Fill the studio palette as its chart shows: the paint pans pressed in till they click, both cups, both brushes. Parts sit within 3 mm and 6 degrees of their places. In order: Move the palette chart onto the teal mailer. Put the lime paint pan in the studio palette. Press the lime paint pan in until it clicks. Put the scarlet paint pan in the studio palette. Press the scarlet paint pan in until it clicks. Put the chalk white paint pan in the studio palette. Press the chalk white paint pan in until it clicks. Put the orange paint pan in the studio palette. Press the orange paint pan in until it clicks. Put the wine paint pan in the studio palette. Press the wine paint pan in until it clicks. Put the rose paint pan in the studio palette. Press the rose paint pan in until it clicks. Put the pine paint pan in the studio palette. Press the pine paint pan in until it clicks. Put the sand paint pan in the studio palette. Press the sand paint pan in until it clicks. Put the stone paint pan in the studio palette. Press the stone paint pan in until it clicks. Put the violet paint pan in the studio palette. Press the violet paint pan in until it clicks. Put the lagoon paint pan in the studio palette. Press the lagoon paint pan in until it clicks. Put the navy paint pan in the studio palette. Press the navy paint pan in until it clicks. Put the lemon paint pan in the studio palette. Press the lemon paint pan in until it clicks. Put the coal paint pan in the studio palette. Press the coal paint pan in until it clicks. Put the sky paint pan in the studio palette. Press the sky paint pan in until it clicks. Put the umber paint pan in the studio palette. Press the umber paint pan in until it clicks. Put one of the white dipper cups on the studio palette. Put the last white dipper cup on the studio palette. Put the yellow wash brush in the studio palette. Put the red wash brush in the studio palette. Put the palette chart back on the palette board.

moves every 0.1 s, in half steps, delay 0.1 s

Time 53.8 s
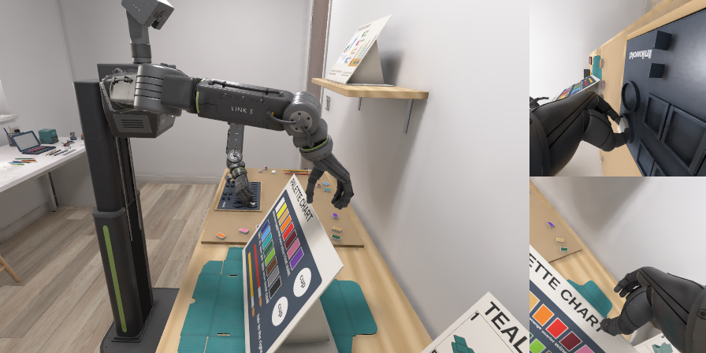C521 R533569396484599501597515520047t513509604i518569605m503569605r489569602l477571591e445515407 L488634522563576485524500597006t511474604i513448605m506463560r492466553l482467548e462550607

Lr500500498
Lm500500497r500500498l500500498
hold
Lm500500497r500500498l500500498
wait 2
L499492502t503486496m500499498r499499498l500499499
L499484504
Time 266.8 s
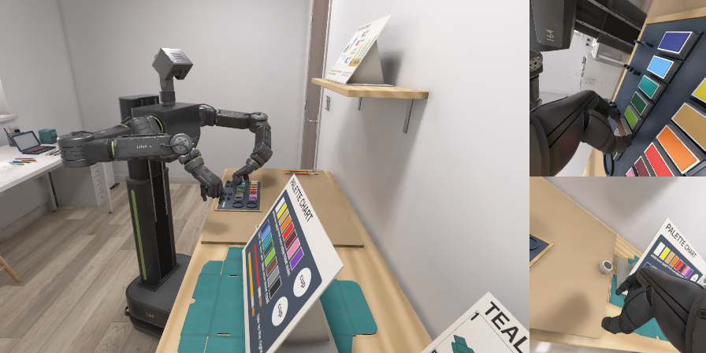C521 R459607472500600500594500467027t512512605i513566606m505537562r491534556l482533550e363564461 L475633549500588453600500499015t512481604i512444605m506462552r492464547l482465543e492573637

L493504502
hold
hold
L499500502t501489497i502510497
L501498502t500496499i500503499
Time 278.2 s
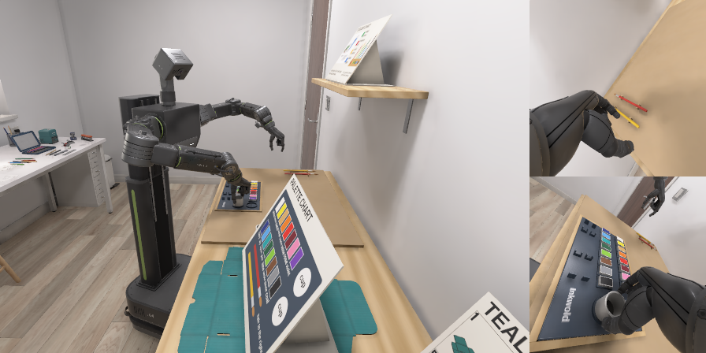C521 R476630522498600500550501586025t512512604i512562605m505538553r492536547l482535543e407563465 L518607631500600500407500537027t512488605i513433606m506464562r492466555l482467550e453563702

Rt500495500i500507500m500500501r500500501l500500501
R498496499t500495500i500508500m500499505r500498503
R498488499t500497500i500507500m500498506r500499505l500498504
R498476499t501499500m500499506r500499503l501497504
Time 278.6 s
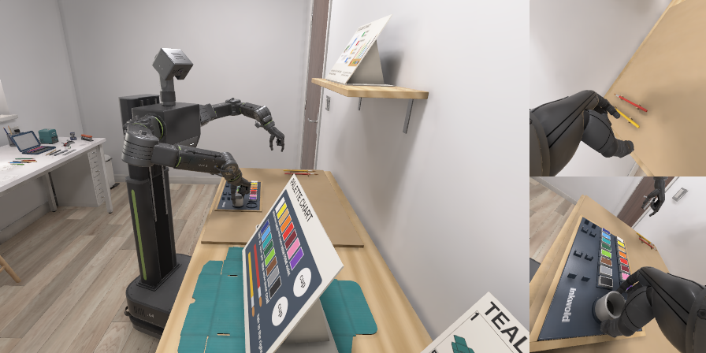C521 R476630522498600500550501586033t512507604i512569605m505537556r492534549l481535544e406563465 L518607631500600500407500537027t512488605i513433606m506464562r492466555l482467550e453563702

R496458499m500500505r500500502l501499504
R496448499r500500502l501500503e490478497
R498456499e498476501
Rm500500501r500500502e501484502
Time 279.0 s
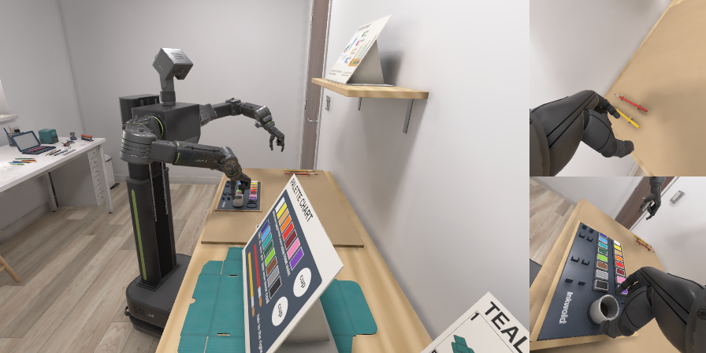C521 R476623522498600500550501586034t513507604i512571605m505536561r492534553l482533548e405561464 L518607631500600500407500537027t512488605i513433606m506464562r492466555l482467550e453563702

Rr500500502l500500501
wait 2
Rr500500501
Rt500498500i501503500
R498494501t500496500i501504500
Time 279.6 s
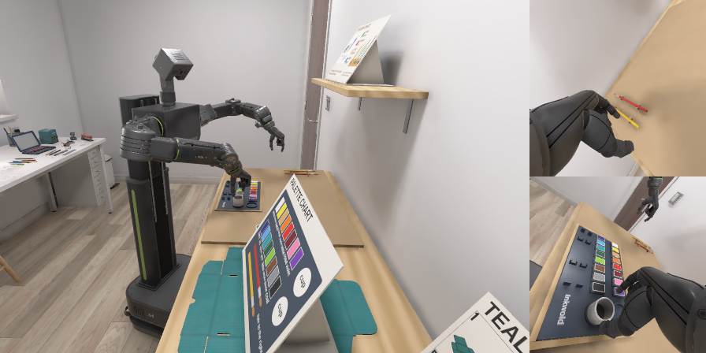C521 R476621522498600500550501586034t513507604i512571605m505536562r492534555l482533550e405559465 L518607631500600500407500537027t512488605i513433606m506464562r492466555l482467550e453564702

R500488494500504500500i500504500
R515482459501520498500
R532478418501538498500
R552482375501552498500
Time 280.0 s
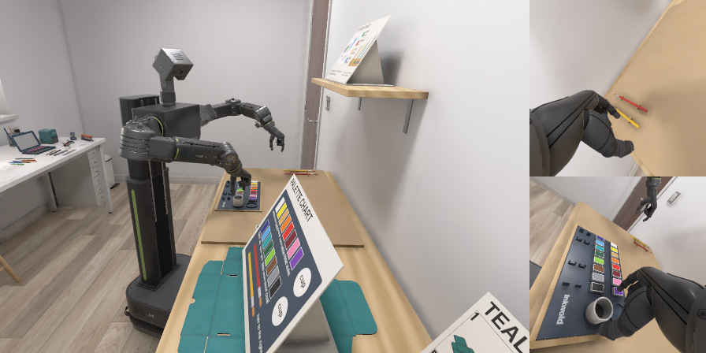C521 R476620521498600500552501585040t513503604i513575605m505536562r492534556l482533550e404559464 L518607631500600500407500537027t512488605i513433606m506464562r492466555l482467550e453564702

R561486351501556498500
R567494336499558498500e493504496
R570498332498556499500e506502502
R569502336498556499500e521504506
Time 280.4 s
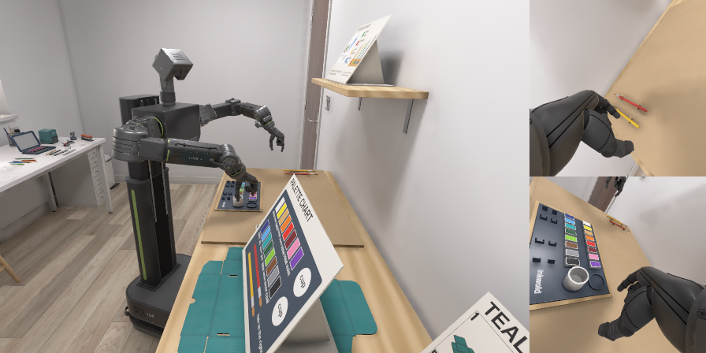C521 R485618500499600501574500567040t513503604i512576605m505536562r492534556l482533550e400559463 L518607631500600500407500537027t512488605i513433606m506464562r492466555l482467550e453563702

R564508347497552497500e527504509
R554512369497546497500e528508510
R543516395497538497500
R526514433
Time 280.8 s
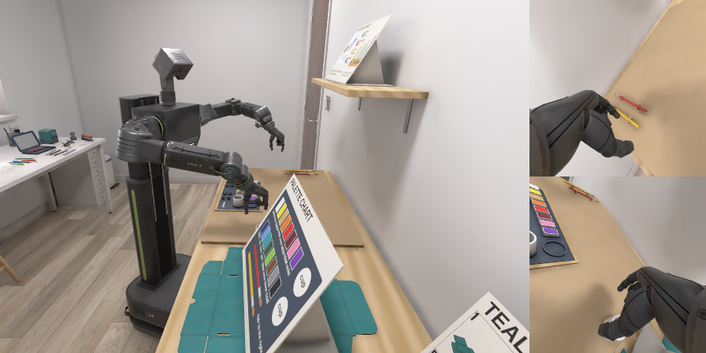C521 R496619476500600501590500544040t513503604i512576605m505536562r492534556l482533550e403560464 L518607631500600500407500537027t512488605i513433606m506464562r492466555l482467550e453563702

R514510464498514499500
R504504486
hold
hold
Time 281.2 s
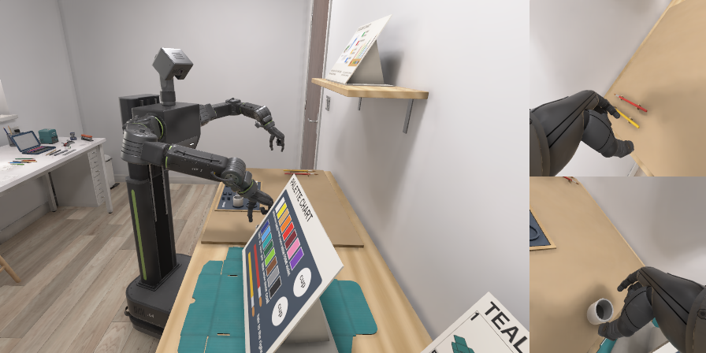C521 R499621468500600501594500534040t513503604i512576605m505536562r492534556l482533550e406561465 L518607631500600500407500537027t512488605i513433606m506464562r492466555l482467550e453563702

hold
R502534501498500499500t500505500i500497500
R504564501t500507500i500495500
R504570501i500494500
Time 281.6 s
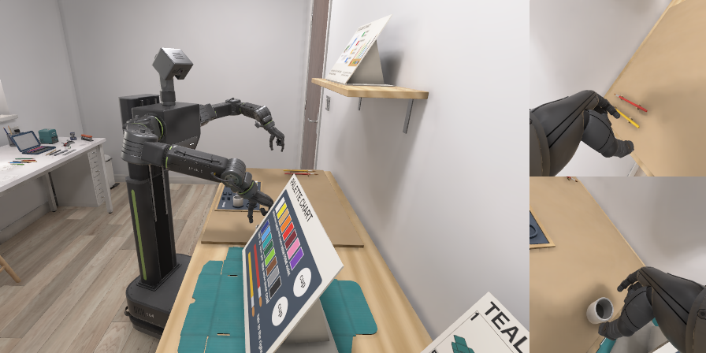C521 R500623467500600500594500534037t513505604i512574605m505536562r492534556l482533550e406562465 L518607631500600500407500537027t512488605i513433606m506464562r492466555l482467550e453563702

R502552501t500505500i500495500
R499526502t500504500i500495500
Rt500504500i500495500
R498502501i500495500
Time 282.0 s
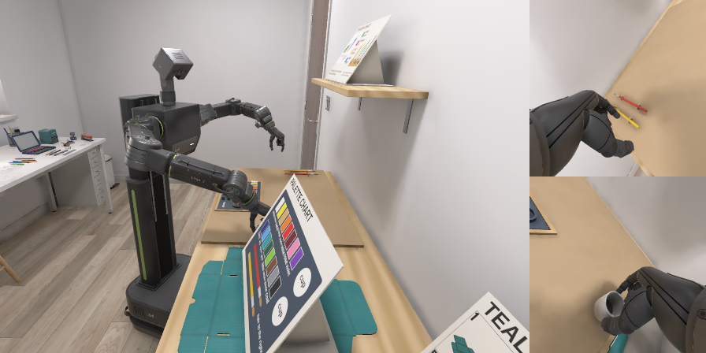C521 R500631467500600500594500534028t513511604i512567605m505536562r492534556l482533550e408566465 L518607631500600500407500537027t512488605i513433606m506464562r492466555l482467550e453563702

Rt500504500i500495500
Rt500504500i500495500
Rt500501500i500495500
Rt500503500
Rt500508499i501492499m500500498r500500498l500500499
R496496501t501513498i502489497m500500497l500500498
R496484501r500500497
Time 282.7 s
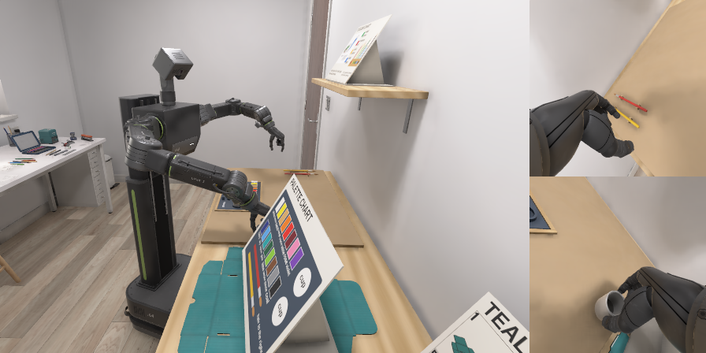C521 R500631468500600500594500534022t513514604i512562606m505536562r492534555l482533550e408566465 L518607631500600500407500537027t512488605i513433606m506464562r492466555l482467550e453563702

R496468507501496498500t501514498i501488498m500500497l501500498
R491450541501480498500i501488498r500500498l501500498e494476498
R483440580500462500500m500500497r500500498
R473446623500448500500i502487497r500500498l500500498
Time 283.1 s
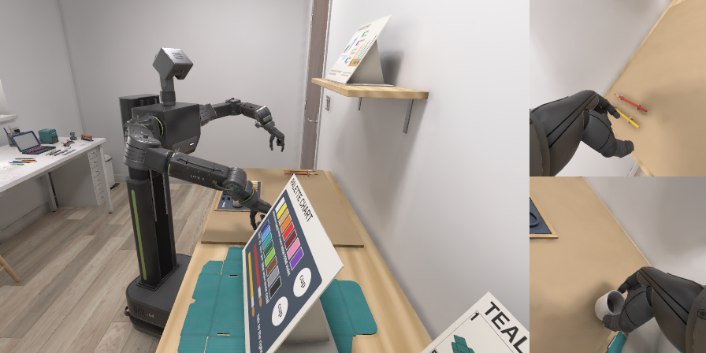C521 R500628469501600500593499536021t513515604i512562605m505536558r492534552l483533547e407565465 L518607631500600500407500537027t512488605i513433606m506464562r492466555l482467550e453563702

R468460649500444500500
R465476662500442500500m500500497r500500498l500500498e515488506
R464488666500444500500e522490510
R465496662500444500500e531492515
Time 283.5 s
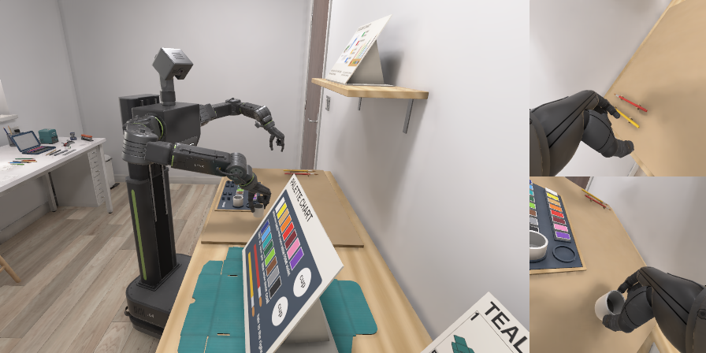C521 R496621489501600499580500560021t513515604i513562605m505536555r492534550l482533545e407561465 L518607631500600500407500537027t512488605i513433606m506464562r492466555l482467550e453563702

R465502652502446501500m500501499r499501498l500501499e540498519
R469510630502454501500
R474516605502462501500
R482518568502476501500
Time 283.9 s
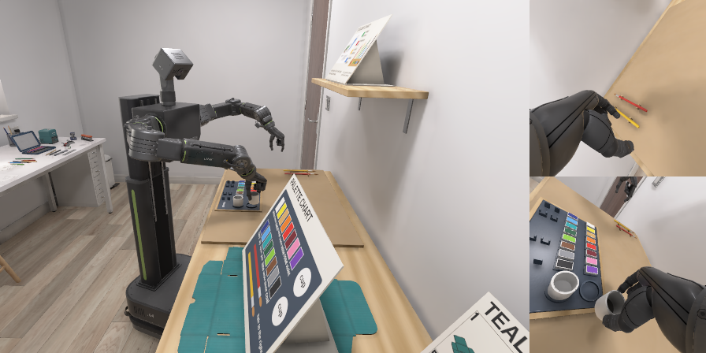C521 R491621513501600499559500581021t513515604i513562605m505537553r491534548l482534544e412560467 L518607631500600500407500537027t512488605i513433606m506464562r492466555l482467550e453563702

R491516535
hold
R497506505
hold
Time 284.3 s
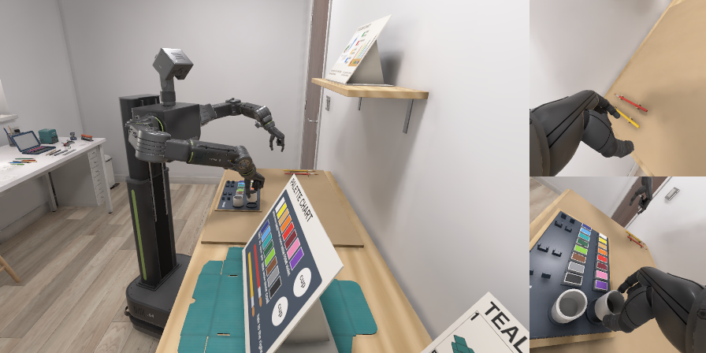C521 R490623522501600500551500586022t513515604i513562605m505537553r491535548l482534543e415562469 L518607631500600500407500537027t512488605i513433606m506464562r492466555l482467550e453563702

hold
hold
R498514499499500502500
R498528499497500503500
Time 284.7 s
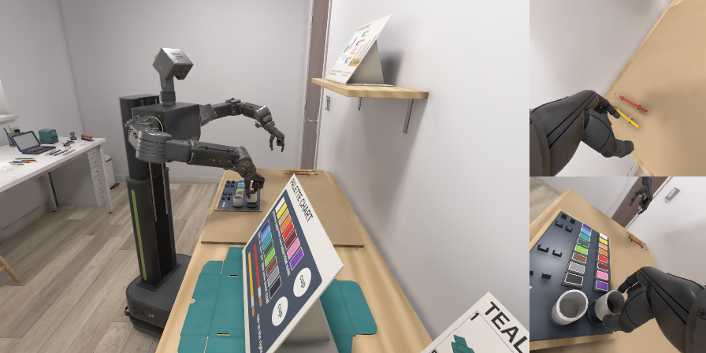C521 R490624522501600500550500586022t513515604i513562605m505537553r491535548l482534543e415562469 L518607631500600500407500537027t512488605i513433606m506464562r492466555l482467550e453563702

R496538499
R496538499
R496528499
hold
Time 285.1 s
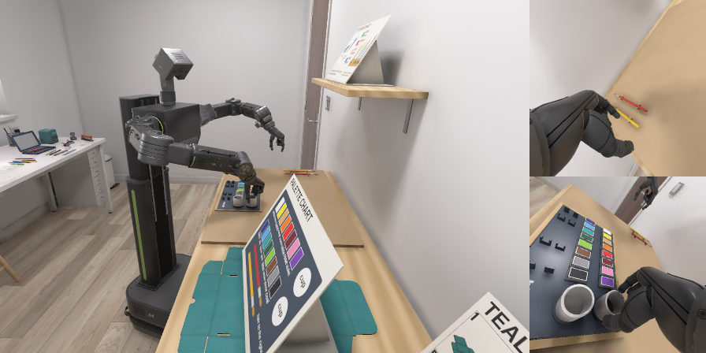C521 R489629522499600499551501586022t512515604i513562605m505537553r491535548l482534543e416564469 L518607631500600500407500537027t512488605i513433606m506464562r492466555l482467550e453563702

Rt503513498r500501499l500501499
hold
hold
R498504499t502510499i501491499r500501500
R498502499t500503500i500497500r500500501
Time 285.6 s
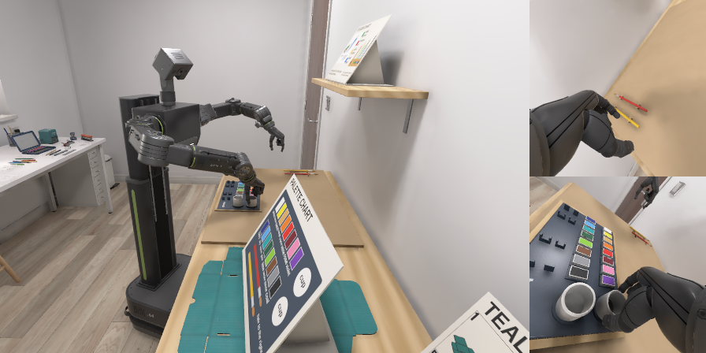C521 R490630522500600499551501586022t513515604i513562605m505537553r491535547l482535542e417565469 L518607631500600500407500537027t512488605i513433606m506464562r492466555l482467550e453563702

Rt499500500i500501500r500499500
Rt500499500i500501500r500499500
R496500499t500498500i500502500
Rt500498500i500502500
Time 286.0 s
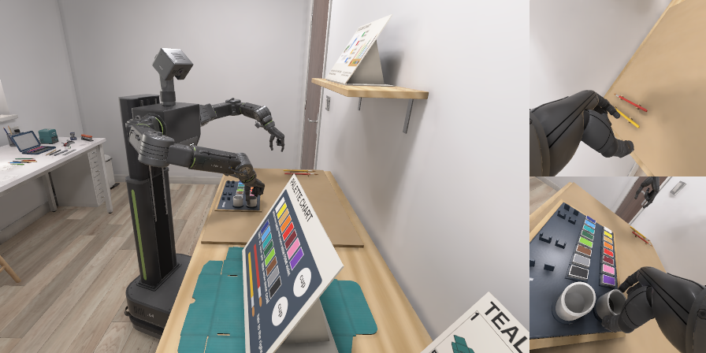C521 R490630522499600499551501586024t513513605i513564605m505537553r492535547l482535542e417565470 L518607631500600500407500537027t512488605i513433606m506464562r492466555l482467550e453563702

Rt500495500i500505500m500500501r500500501l500500501
R498496501t500494500i500507500m500499505r500499503l500499503
R498488501m500500505l501498505
R498476499m500500505r500499506l500499503e500486500
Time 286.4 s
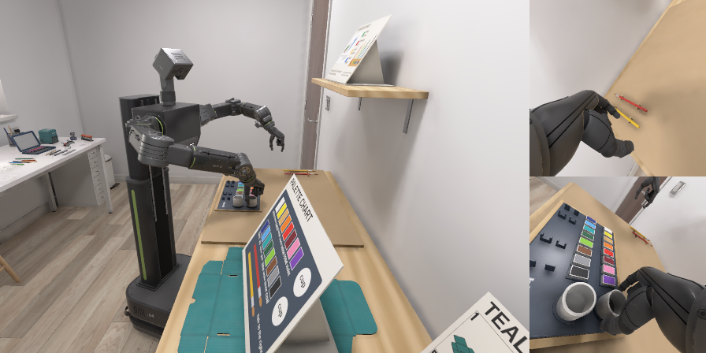C521 R489630522499600499551501586032t512508605i513570605m505536556r492534549l482534544e416565469 L518607631500600500407500537027t512488605i513433606m506464562r492466555l482467550e453563702

R498458499m500500505e496478499
R498448499l500500501e494472498
R498456499r500500502
Rl500500501
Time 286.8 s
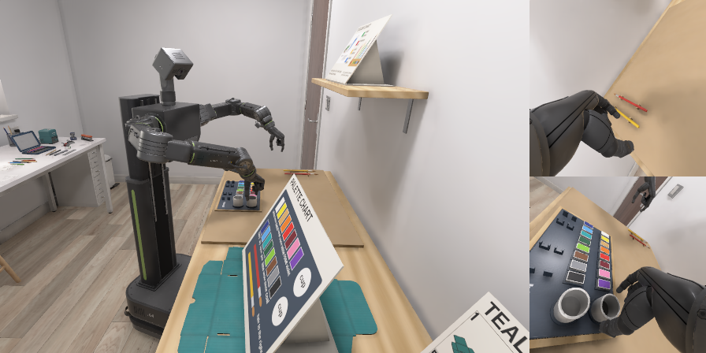C521 R490624522500600499550501586034t512507605i513571605m505536562r492533554l482534547e416562469 L518607631500600500407500537027t512488605i513433606m506464562r492466555l482467550e453563702

Rl500500501
Rl500500501
Rl501499502
hold
L500500500500504500500t501497500i500503500
R498494501 L513504497500524500500t501495500i500506500
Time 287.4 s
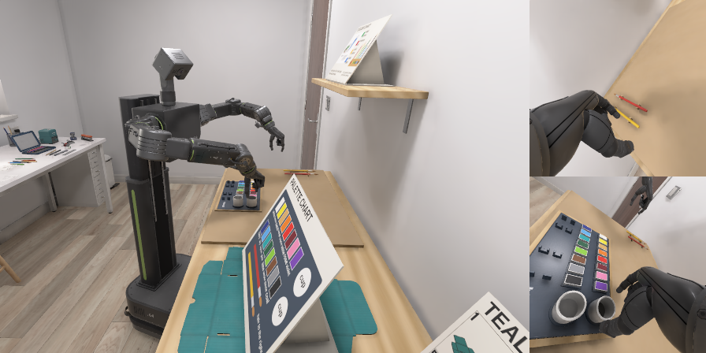C521 R490622522499600499550501586035t512507605i513571605m505536562r492533555l482533549e416560469 L518607631500600500407500537027t512488605i513433606m506464562r492466555l482467550e453563702

R495488497500504500500 L528510497500548500500t500495500i500506500
R483478477500528500500 L547518496501566498500t500495500i500507500
R469472452500554500500 L561524496501576498500t500496500
R450468422500574500500e404460464 L572528494499578498500t500498500i500503499
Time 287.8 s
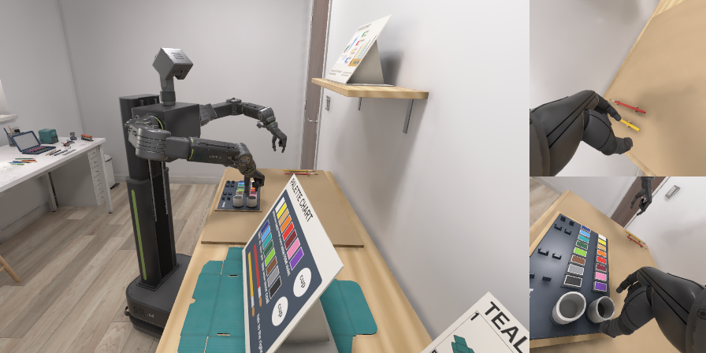C521 R489621521499600499553502585035t512507605i513571605m505536562r492533555l482533550e414559469 L522609631499600500416499554019t513483605i513440606m506464562r492466555l482467550e454563701

R437466402502584499500e382464462 L576532494499580498500t500495499i500506498
R429464388502588499500 L579536492499580498500t500498500i500500499
R424464380502590499500 L581538493499580498500i500499500
R424466376502590501500 L579542492499580498500
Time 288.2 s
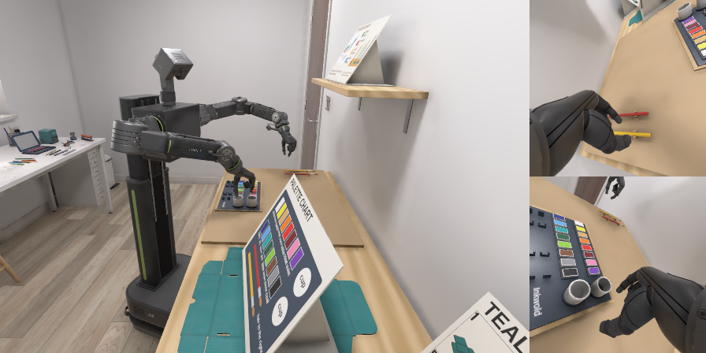C521 R481616508499600499583501555035t512507605i513571605m505536562r492533555l482533550e397554463 L533614630498600501446499584012t513479604i513445604m506464562r492466555l482467550e464560694

R422468375500590500500 L575546491497578497500
R424470376500590500500 L563554490497568497500
R424472380498590499500 L548556492497554497500
R433474393498582499500 L529542493499536498500
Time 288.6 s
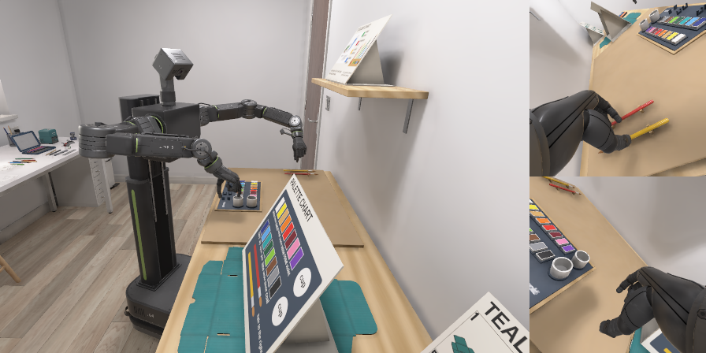C521 R469611488500600501600500510035t512507605i513571605m505536562r492533555l482533550e376557460 L546621629498600500485499599013t513479605i513443605m506464562r492466555l482467550e478563679

R443478410498570501500 L513524497
R460484440499546502500
R476492467499526502500
L499500502501500498500
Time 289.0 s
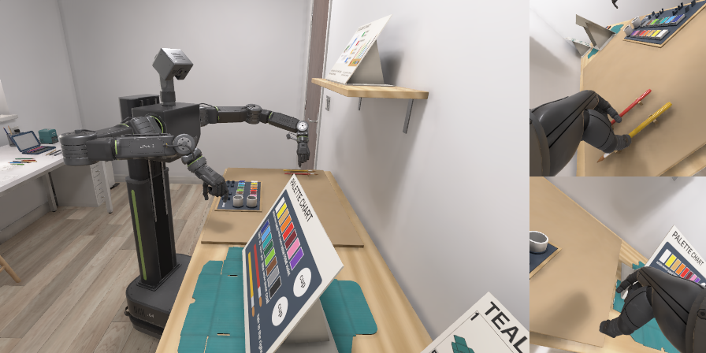C521 R460607474501600501596500471035t512507605i513571605m505536562r492533555l482533550e364563461 L549626628499600500501500600013t513479605i513443605m506464562r492466555l482467550e483568671

hold
hold
hold
L495520503t500497500i500501501
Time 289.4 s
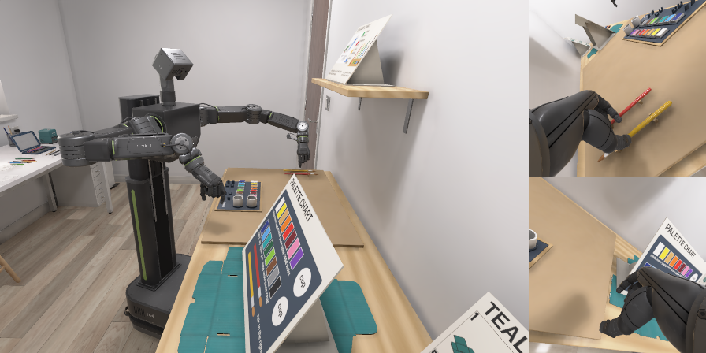C521 R459607472500600501594500466035t512507605i513571605m505537562r492533555l482533550e363563461 L550627628500600500501500600013t513479605i513443605m506464562r492466555l482467550e483568671

L495540503501498498500t500495500i500503501e503512495
L495548503t500495500i500504500
L498538501t500495500i500507500
L498522501t500495500i501507500
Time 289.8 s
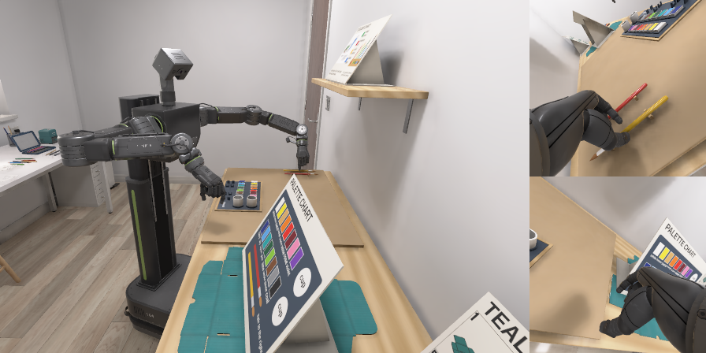C521 R459607472500600500594500466035t512507605i513571605m505536562r492533555l482533550e363563461 L549632628500600500500500600007t513475605i513446606m506464562r492466555l482467550e483569670

Lt500495500i501506500
Lt500495500i501507500
Lt500495500i501506500
Lt500497499i500504498
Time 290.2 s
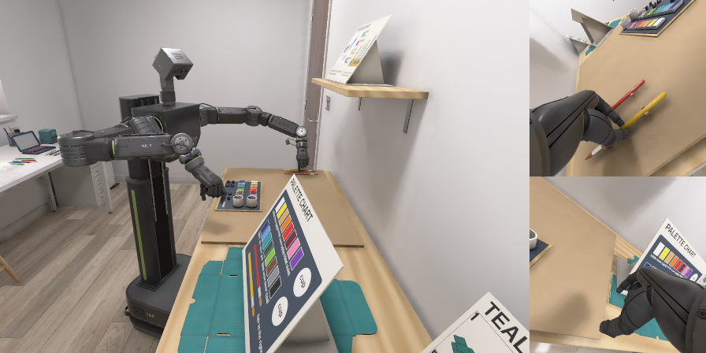C521 R459607472500600500594500466035t512507605i513571605m505536562r492533555l482533550e363563461 L549634628501600500500500600000t513470605i514452607m506464562r492466555l482467550e483570670

Lt500495498i500506497m500500498r500500498l500500499
Ll500500498
Li501505498m500500497r500500497
Ll500500498
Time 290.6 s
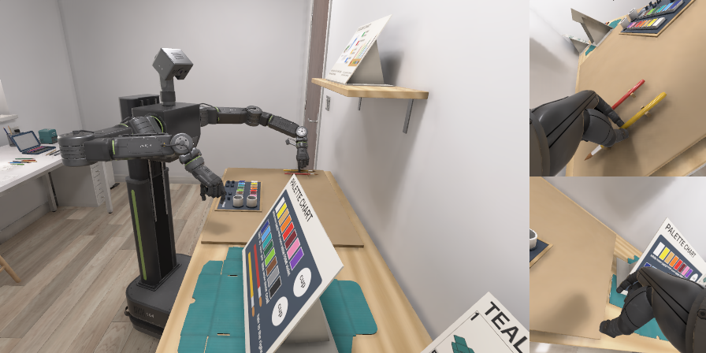C521 R459607472500600500594500466035t512507605i513571605m505536562r492533555l482533550e363563461 L549634628501600500500500600000t513470605i513453605m506464560r492466553l482467548e483570670

hold
Lm500500498r500499498
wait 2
L498482501
L493464496500504500500
L466452474500526500500
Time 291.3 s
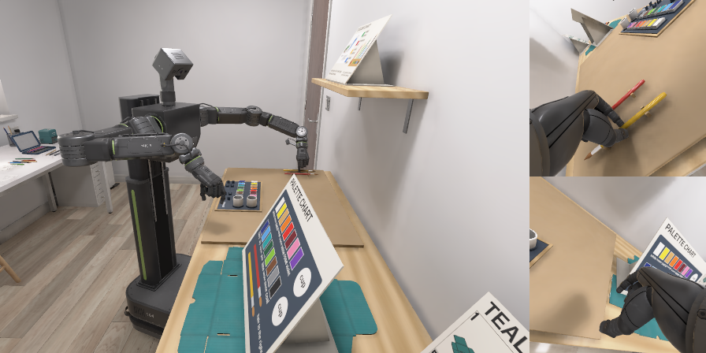C521 R459607472500600500594500466035t512507605i513571605m505536562r492533555l482533550e363563461 L549634628501600500500500600000t513470605i514453605m506464558r492465551l482467547e483570670

L431452448500552500500
L397460423500568500500e494474507
L374470406500574500500e497472505
L360480396499572502500
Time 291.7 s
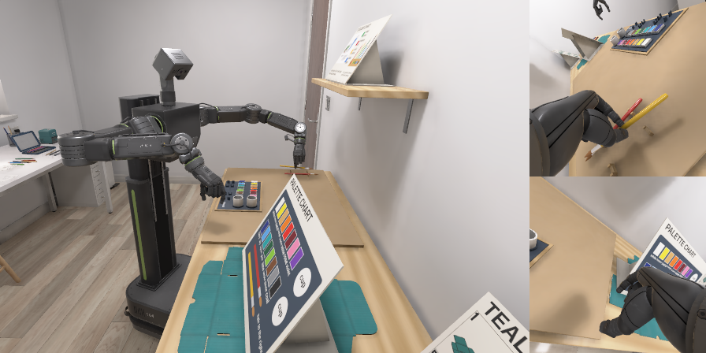C521 R459607472500600500594500466035t512507605i513571605m505536562r492533555l482533550e363563461 L542627622501600500520500598000t512470605i514453605m506464558r492465551l482467547e482567672

L355486393499570502500
L353490390499568502500
L353492390499566502500e518490465
L353494390499564502500e523488452
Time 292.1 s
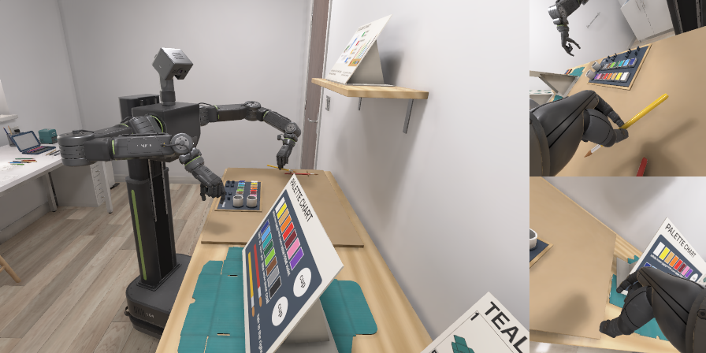C521 R459607472500600500594500466035t512507605i513571605m505536562r492533555l482533550e363563461 L520624606501600500555499583000t512470605i514453605m506464558r492465551l482467547e482563672

L353496390499564502500e530490434
L351498390499564502500e531490421
Re504494499 L351500392499566502500e532496405
L353502392499566502500e534498389
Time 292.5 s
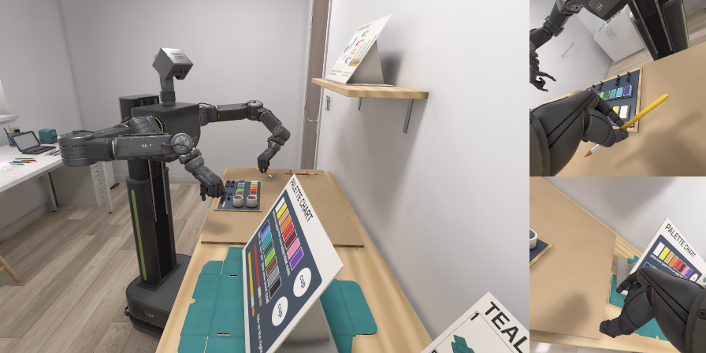C521 R459607472500600500594500466035t512507605i513571605m505536562r492533555l482533550e363563461 L498624588501600500580499560000t512470605i514453605m506464558r492465551l482467547e486561664

L353502392499568502500e531500370
L358506396499568502500e524508364
L367508402499566502500e515512359
L385510418498554501500e506514371
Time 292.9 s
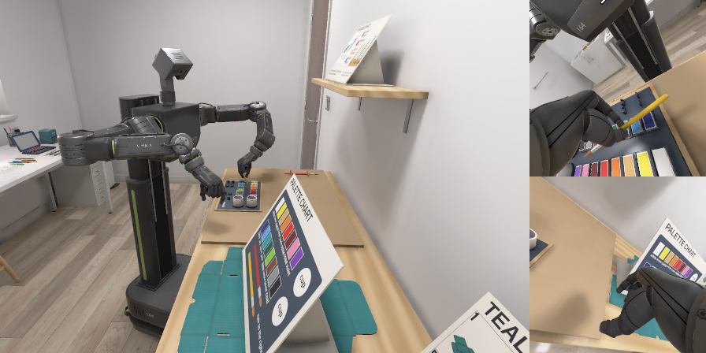C521 R459607472500600500594500466035t512507605i513571605m505536562r492533555l482533550e363563461 L476624571501600501596499527000t512470605i514453605m506464558r492465551l482467547e491561645

L408512434498542501500e499512396
L441514459498526501500e496514429
L468514481e497510464
L487510494
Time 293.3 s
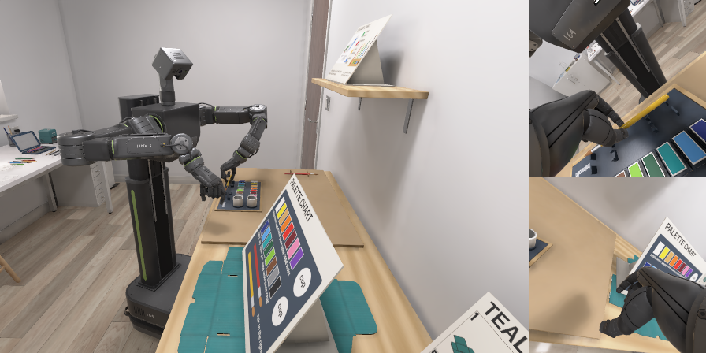C521 R459607471500600501594500466035t512507605i513571605m505537562r492533555l482533550e363563461 L460626559501600500600499502000t512470605i514453605m506464558r492465551l482467547e492563627

hold
hold
Lt502495499i501504499l500500499
hold
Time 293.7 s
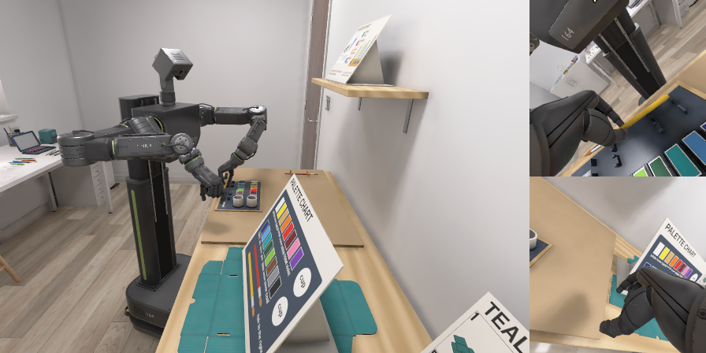C521 R459607472500600500594500466035t512507605i513571605m505536562r492533555l482533550e363563461 L459627558500600500600500500000t512470605i514453605m506464558r492465551l482467547e491563626

hold
L498510499500492500500
L498520499500486500500
L498530499500486500500
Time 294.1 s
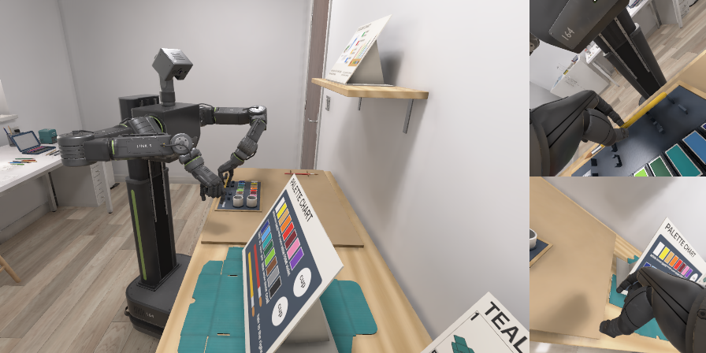C521 R459607472500600500594500466035t512507605i513571605m505536562r492533555l482533550e363563461 L459628558500600500600500500000t514469605i514452606m506464558r492465551l482467546e491563626

L500530500
L499522502
hold
hold
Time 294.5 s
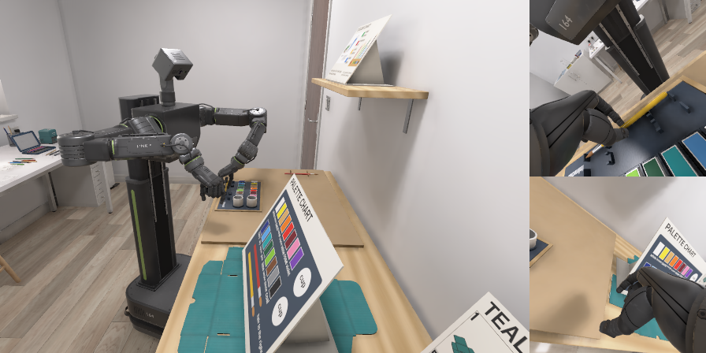C521 R459607472500600500594500466035t512507605i513571605m505536562r492533555l482533550e363563461 L459632558500600500600500506000t514469605i514452606m506464558r492465551l482467546e492566626

hold
hold
Lt500498499i500503499
Lt501500500i500499500
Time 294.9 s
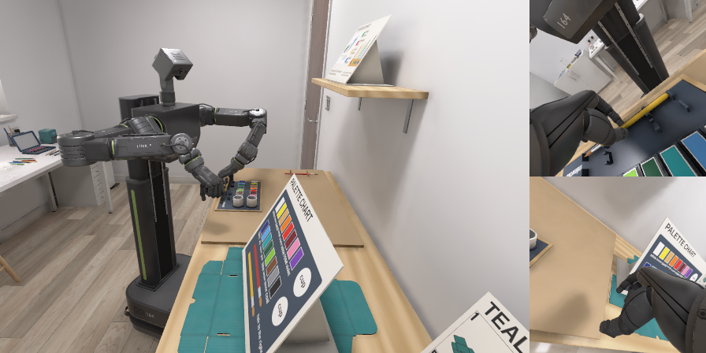C521 R459607472500600501594500466035t512507605i513571605m505536562r492533555l482533550e363563461 L459633558500600500600500506000t513469605i514452606m506464558r492465551l482467546e492566626

Lt500501500
Lt500502500i500498500
Lt500502500i500498500
Lt500503500i500497500
Li499497500m500500502r500500501l500500501
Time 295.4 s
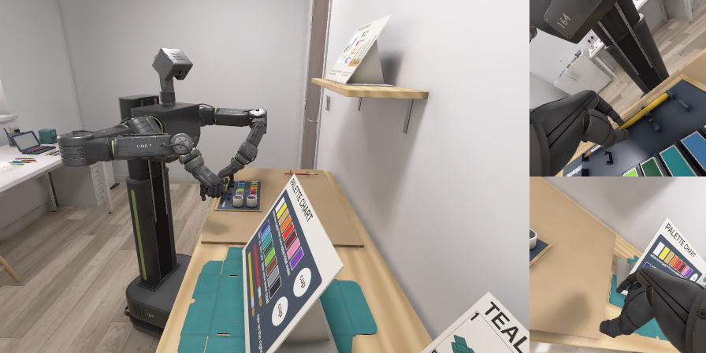C521 R459607472500600500594500466035t512507605i513571605m505536562r492533555l482533550e363563461 L459633558500600500600500506001t513471605i514450606m506464558r492465551l482467546e492566626

Lr500500502l500501502
Ll500500503
Lm500500502r500500502
L499492502
L499480502m500500502r500500502l500500501
